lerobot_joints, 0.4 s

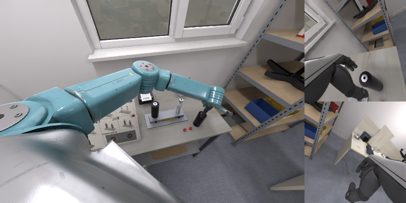R joints 94 58 -89 107 -126 104 -70, 504 -379 280, 0 0 -100, 41 -91 0, 22, tips 16 21 106, 17 72 108, 6 44 74. L joints 86 7 -101 71 47 -66 81, 596 11 159, -1 1 -100, -100 -6 1, 70, tips 16 -4 125, 24 -89 126, 7 -89 126. Torso joints 335. Base. Head 36 48. Camera 123 46 640, 54 39 -74, 59 -81 0
{"right_j1.pos": 93.6, "right_j2.pos": 57.8, "right_j3.pos": -88.7, "right_j4.pos": 106.7, "right_j5.pos": -125.8, "right_j6.pos": 104.4, "right_j7.pos": -69.6, "right_grip.pos": 23, "right_thumb_x.pos": 16.3, "right_thumb_y.pos": 20.9, "right_thumb_z.pos": 106.3, "right_index_x.pos": 16.8, "right_index_y.pos": 72.4, "right_index_z.pos": 107.8, "right_middle_x.pos": 6.4, "right_middle_y.pos": 43.6, "right_middle_z.pos": 74.2, "left_j1.pos": 86.0, "left_j2.pos": 7.4, "left_j3.pos": -100.6, "left_j4.pos": 71.2, "left_j5.pos": 46.5, "left_j6.pos": -66.3, "left_j7.pos": 81.1, "left_grip.pos": 73, "left_thumb_x.pos": 15.5, "left_thumb_y.pos": -4.1, "left_thumb_z.pos": 124.6, "left_index_x.pos": 23.6, "left_index_y.pos": -89.0, "left_index_z.pos": 125.6, "left_middle_x.pos": 6.7, "left_middle_y.pos": -89.1, "left_middle_z.pos": 125.7, "t1.pos": 335.3, "forward.pos": 0.0, "left.pos": 0.0, "turn_left.pos": 0.0, "pan.pos": 35.9, "tilt.pos": 47.9}

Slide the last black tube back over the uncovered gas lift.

{"right_j1.pos": 93.6, "right_j2.pos": 57.8, "right_j3.pos": -88.7, "right_j4.pos": 106.7, "right_j5.pos": -125.8, "right_j6.pos": 104.3, "right_j7.pos": -69.6, "right_grip.pos": 23, "right_thumb_x.pos": 16.2, "right_thumb_y.pos": 20.9, "right_thumb_z.pos": 106.3, "right_index_x.pos": 16.9, "right_index_y.pos": 72.5, "right_index_z.pos": 107.7, "right_middle_x.pos": 6.4, "right_middle_y.pos": 43.6, "right_middle_z.pos": 74.3, "left_j1.pos": 83.9, "left_j2.pos": 5.5, "left_j3.pos": -100.9, "left_j4.pos": 67.3, "left_j5.pos": 44.9, "left_j6.pos": -63.6, "left_j7.pos": 80.5, "left_grip.pos": 74, "left_thumb_x.pos": 15.7, "left_thumb_y.pos": -3.5, "left_thumb_z.pos": 124.5, "left_index_x.pos": 23.6, "left_index_y.pos": -89.2, "left_index_z.pos": 125.6, "left_middle_x.pos": 6.7, "left_middle_y.pos": -89.3, "left_middle_z.pos": 125.7, "t1.pos": 335.3, "forward.pos": 0.1, "left.pos": 0.0, "turn_left.pos": 0.0, "pan.pos": 35.8, "tilt.pos": 47.9}
